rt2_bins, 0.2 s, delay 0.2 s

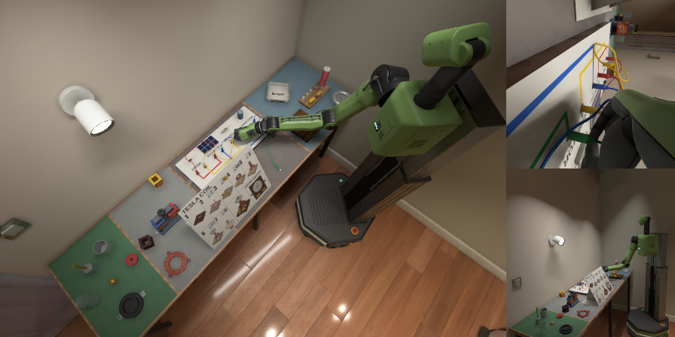R 648 -309 53, 55 -65 -53, 76 65 0, 0, tips 17 40 105, 19 52 107, 6 45 63, -10 42 56. Base. Camera 655 489 1238, -6 -43 -90, -99 10 1

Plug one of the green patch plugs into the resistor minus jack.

0 125 132 130 128 128 128 213 128 124 129 128 131 128 128 128 129 128 127 130 128 128 128
